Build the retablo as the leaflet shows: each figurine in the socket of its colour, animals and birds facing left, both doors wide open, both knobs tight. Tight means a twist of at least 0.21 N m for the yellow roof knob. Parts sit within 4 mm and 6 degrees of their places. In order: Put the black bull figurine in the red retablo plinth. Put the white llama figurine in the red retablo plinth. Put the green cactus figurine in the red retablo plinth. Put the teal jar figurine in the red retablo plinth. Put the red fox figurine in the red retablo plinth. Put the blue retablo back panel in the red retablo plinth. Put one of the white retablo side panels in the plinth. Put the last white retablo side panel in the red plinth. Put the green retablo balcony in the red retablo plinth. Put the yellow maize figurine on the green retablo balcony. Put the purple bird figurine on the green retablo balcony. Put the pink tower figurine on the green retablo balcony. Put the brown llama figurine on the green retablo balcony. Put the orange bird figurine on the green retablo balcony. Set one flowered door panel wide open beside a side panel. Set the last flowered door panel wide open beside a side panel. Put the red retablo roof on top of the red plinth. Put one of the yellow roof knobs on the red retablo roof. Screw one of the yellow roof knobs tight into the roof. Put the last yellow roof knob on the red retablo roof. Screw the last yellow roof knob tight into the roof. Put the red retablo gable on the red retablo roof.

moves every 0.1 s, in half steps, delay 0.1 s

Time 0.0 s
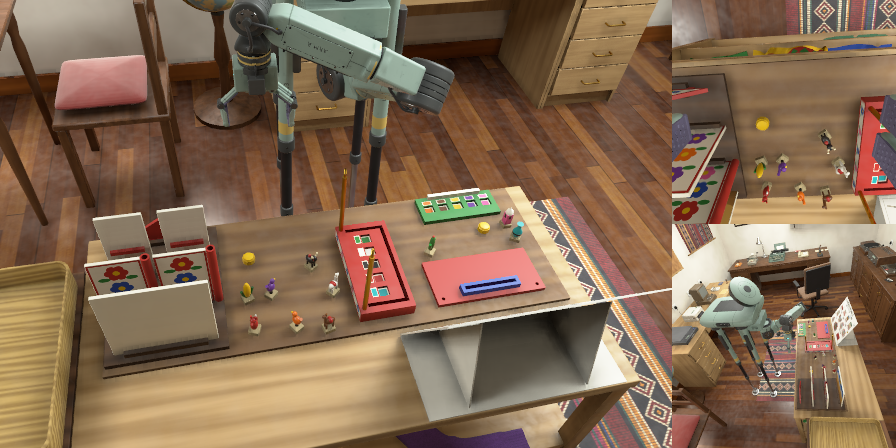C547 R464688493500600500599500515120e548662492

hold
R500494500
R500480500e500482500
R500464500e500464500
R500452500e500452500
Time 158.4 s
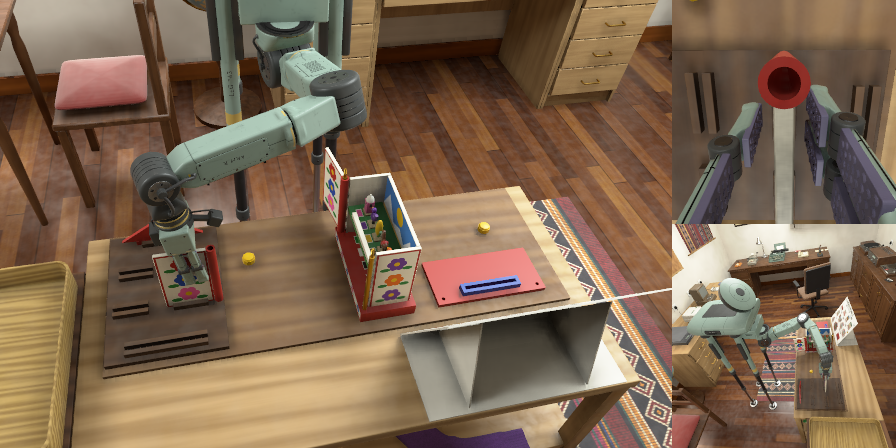C547 R437727426512599503521500402029e505658473

hold
hold
hold
hold
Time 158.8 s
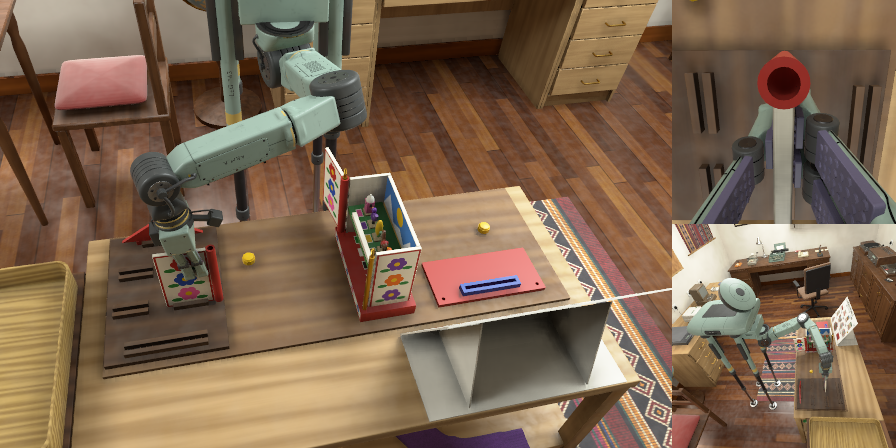C547 R437727426512599503521500402008e505658473

hold
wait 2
R500486500
R500468500
R504438499500506500500
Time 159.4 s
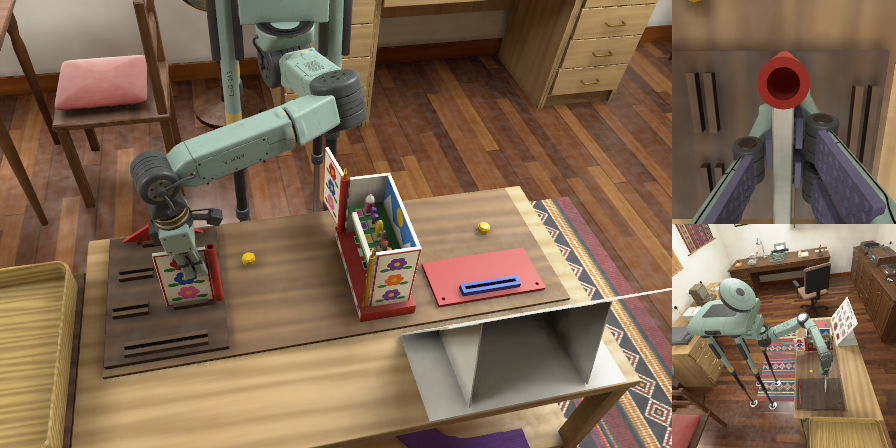C547 R437725426512599503521500402008e505658474

R510416499500514500500
R522402497500534500500
R535396492500558500500
R547394488500578500500
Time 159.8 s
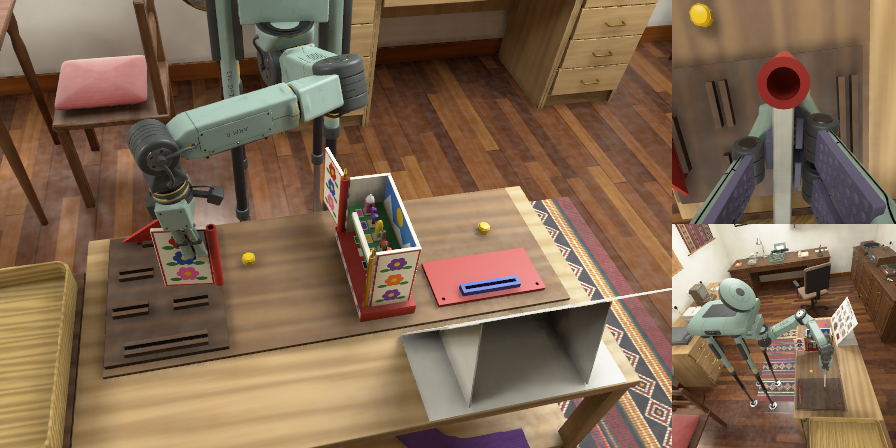C547 R440708426512599500504500400008e506651477

R553398488500590500500
R557396487499594498500
R559398486499598498500
R558410489500598500500e532498519
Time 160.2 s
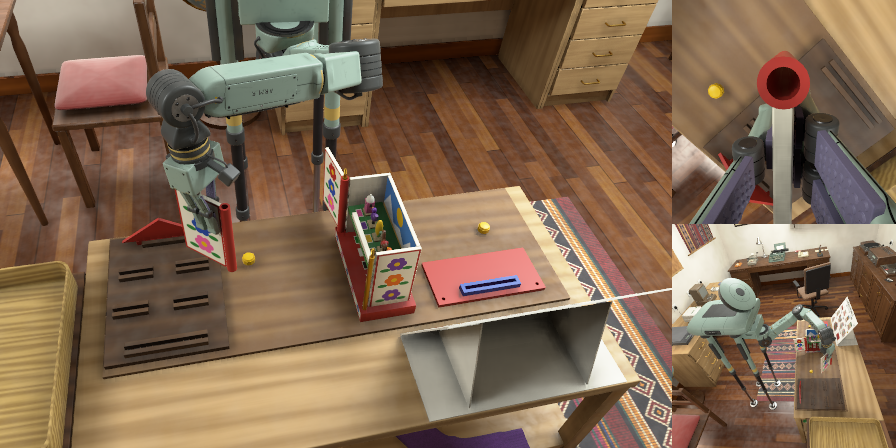C547 R453683423509599492435499424008e514645484

R555432488500596500500
R557458487499598498500
R557482487499596498500
R557496487499596498500
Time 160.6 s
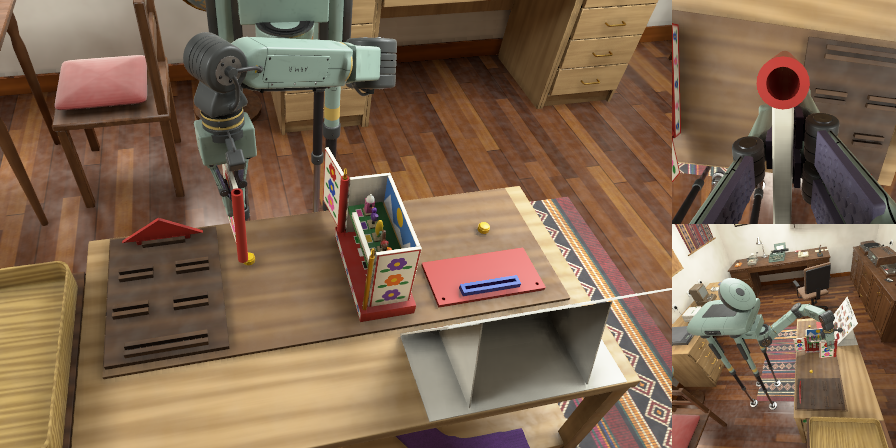C547 R463673421503599488403499474008e520646487

R555500488500596500500
R555500488500598500500
R556500490500598500500e526522508
R556502490500598500500e521510512
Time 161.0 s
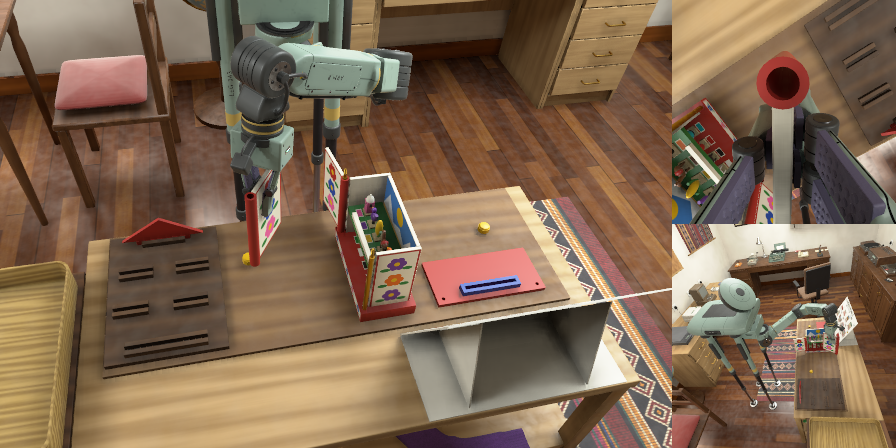C547 R475673418494599488409499542008e527653488

R556500490500596500500e513506508
R558500489499598498500e507498508
R558500489497596499500e503500503
R558500489497598499500e496492501
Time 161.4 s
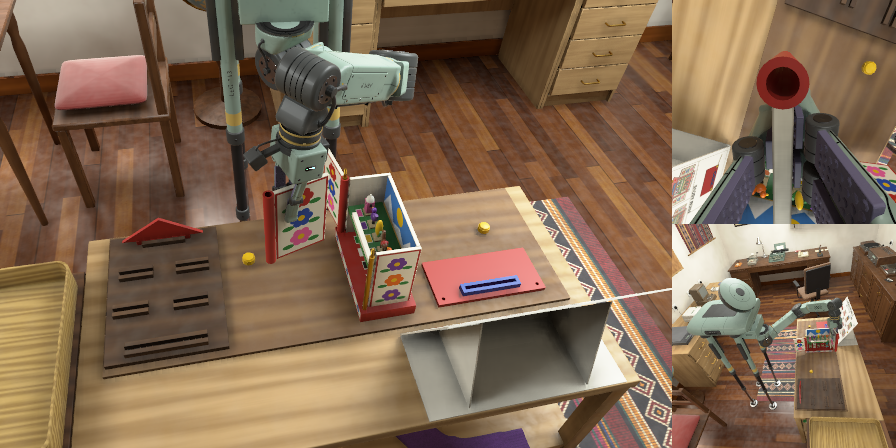C547 R486673416488599495457500590008e530654490

R556500490500598500500e490492495
R556500490500596500500e486496490
R556500490499596498500e480484492
R558502489499598498500e474468498
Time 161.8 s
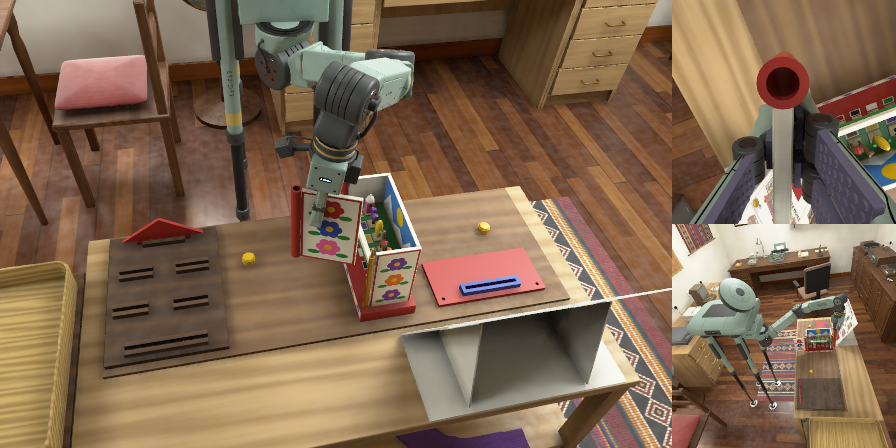C547 R500673413487599505534500594008e528653489

R556498490497596499500e470460499
R556498490498596501500e467464496
R558498489497598499500e464468493
R554498490499592498500e463476491
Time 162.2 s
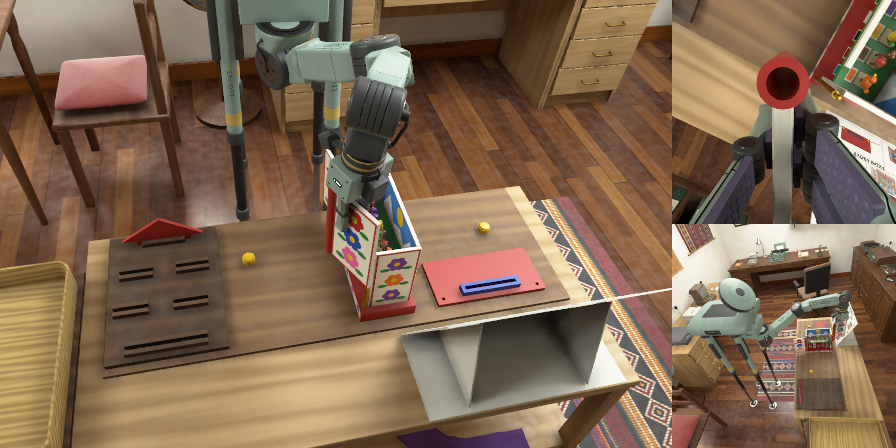C547 R510673411491599511582501558008e523647489

R547498490499582498500e469486489
R535500492499562498500e480492492
R520502495497536499500e497498499
R506502500
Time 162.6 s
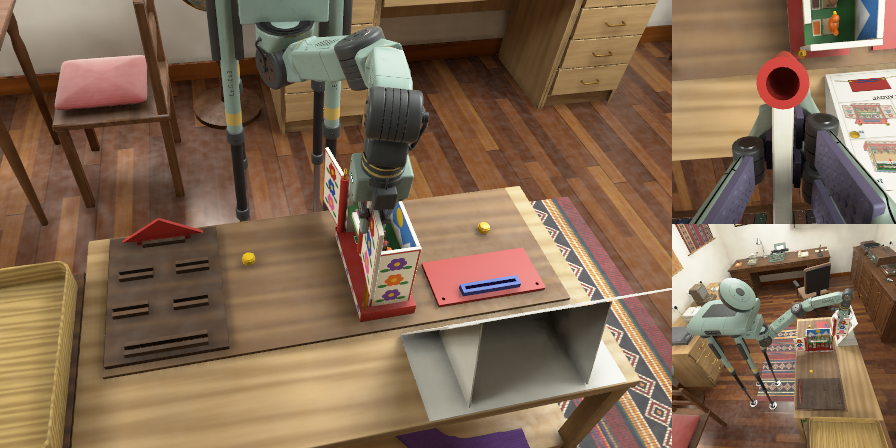C547 R519673410498599513599500510008e517644486

hold
hold
hold
R501500502500502500500
hold
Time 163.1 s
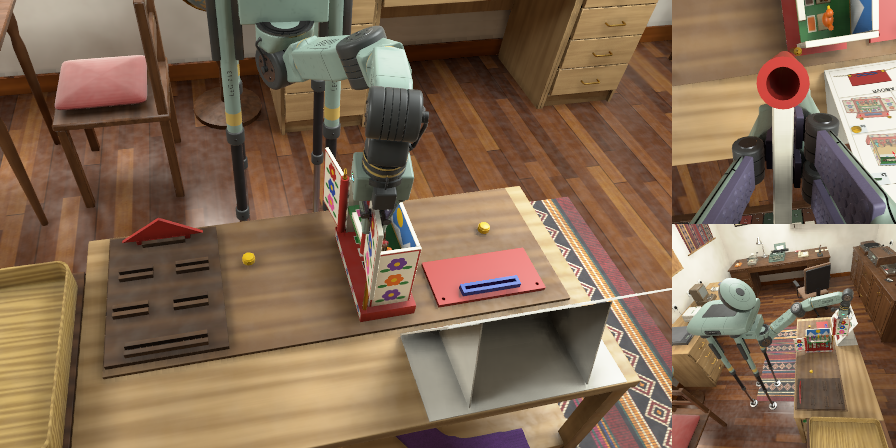C547 R520673410499599513600500507008e518644487

R503498503500502500500
hold
hold
hold
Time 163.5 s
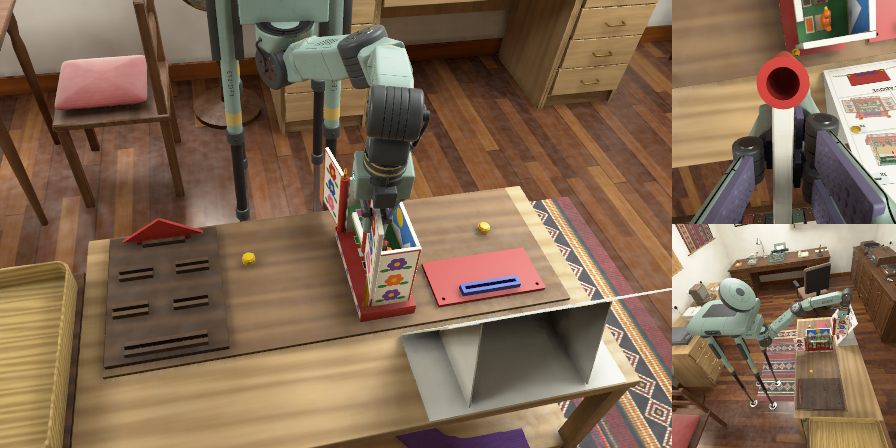C547 R520673410499599513600500506008e518643487

R495498497
R490496495
hold
R497498499499500498500
hold
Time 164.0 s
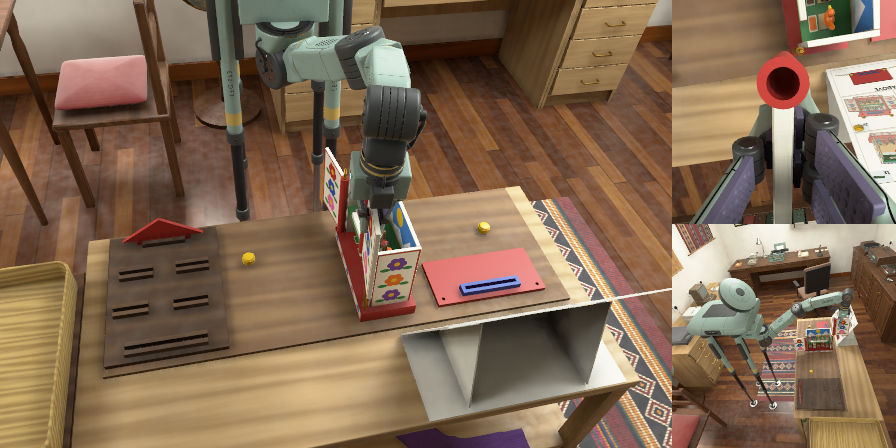C547 R519673410499599513600500506008e517644487

hold
hold
R502500499
R503500501
hold
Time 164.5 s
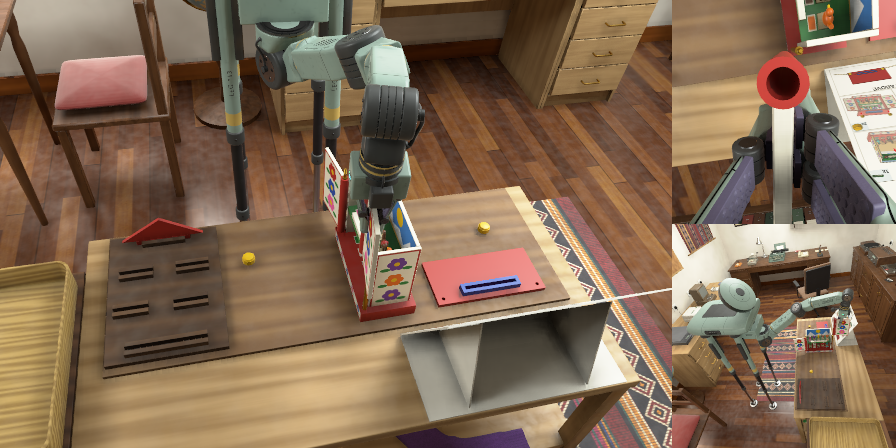C547 R519673410500599512600500506008e517643487

R501500502
hold
hold
R497498499
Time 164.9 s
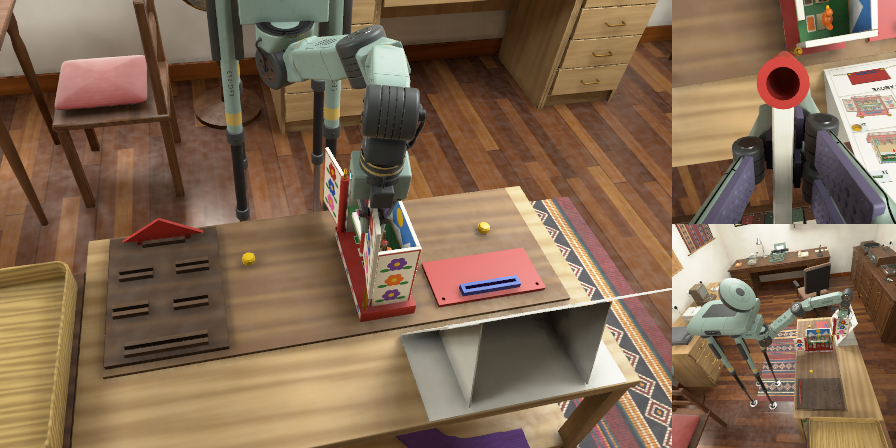C547 R519673410500599512600500506008e517643487

R495494497
hold
R497498499
hold
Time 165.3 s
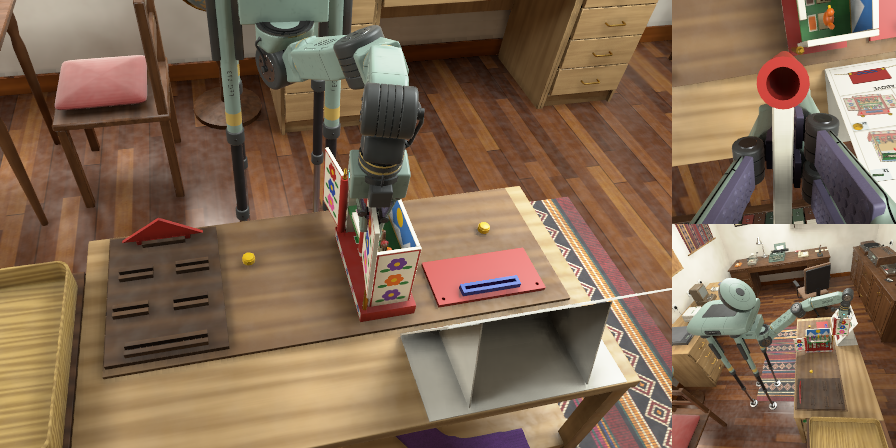C547 R518672409500599512600500506008e516643487

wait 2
R504502501
R508504504499502503500
R508506506
R511504507
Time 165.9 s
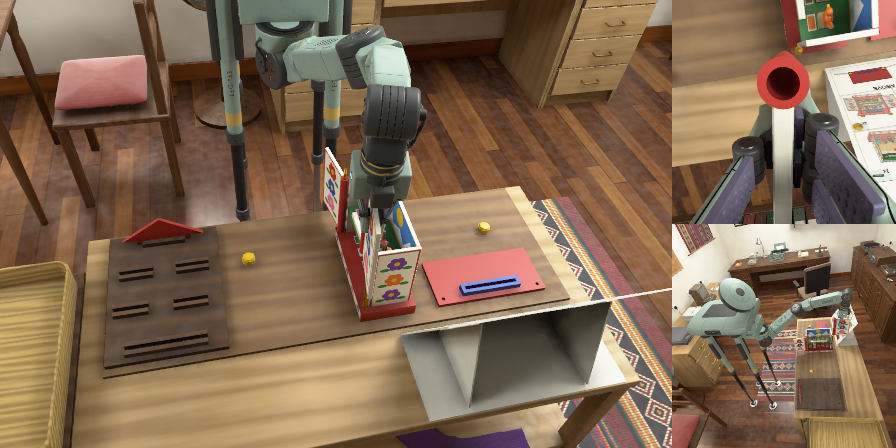C547 R520673410499599512600501505008e518643488

R511502507
R508500506e509506501
hold
hold
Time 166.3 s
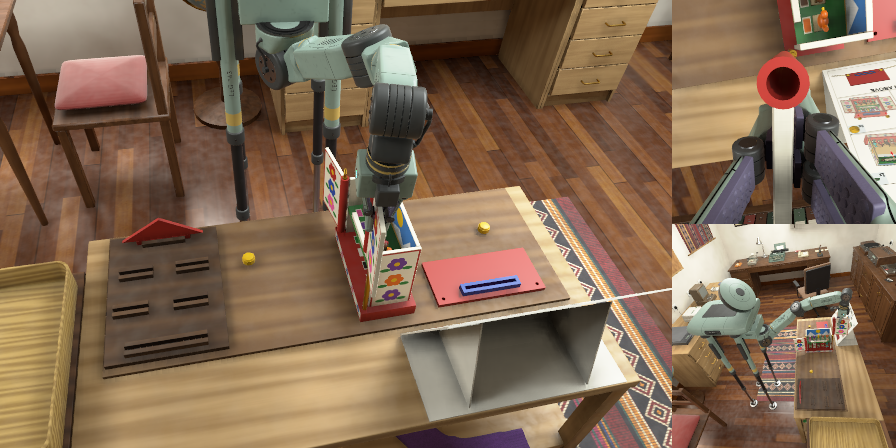C547 R521673411499599512600501505008e520644489

hold
R492496496
R487494492499500498500
R489496491
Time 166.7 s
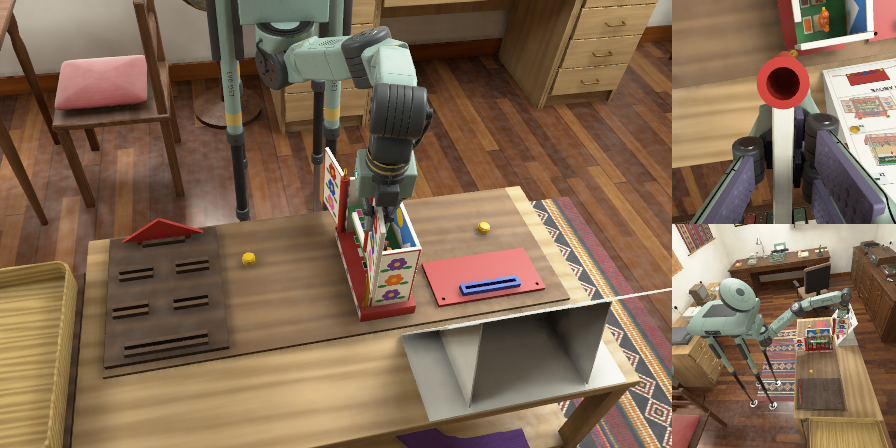C547 R520673411499599512600501505008e520644488

R494498496
hold
hold
hold
